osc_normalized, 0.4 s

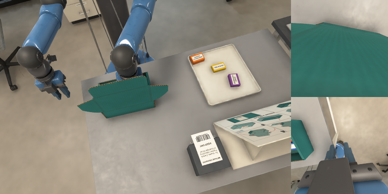R 435 -271 112, 14 1 -99, 1 -100 0, 28. L 484 30 107, 0 0 -100, 1 -100 0, 73. Base. Camera 862 73 805, -43 0 -90, 19 98 -10

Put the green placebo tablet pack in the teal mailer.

[0.000, 0.000, 0.000, 0.000, 0.000, 0.000, 0.40, 0.000, -0.001, -0.141, 0.000, 0.000, 0.000, -0.43, 0.000, 0.000, 0.000]
